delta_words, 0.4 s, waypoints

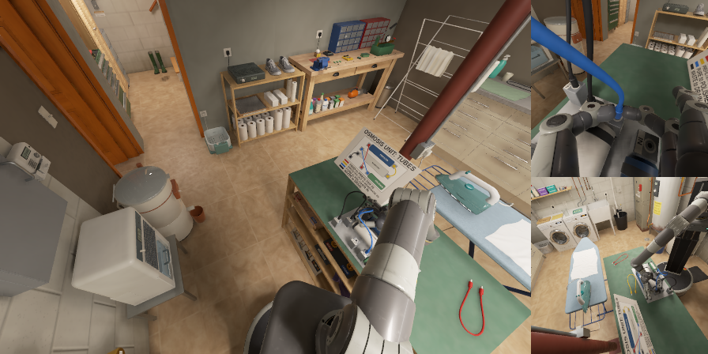R 500 913 523, -63 48 62, 69 -3 72, 7, tips 0 -17 157, 30 96 176, 0 13 159, -30 101 174. Base. Camera 998, 0 76 65, 100 0 0

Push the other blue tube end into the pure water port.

R down 12 tipaway 0 close 7t500514492i500500500m500476485r500506496 B500500500
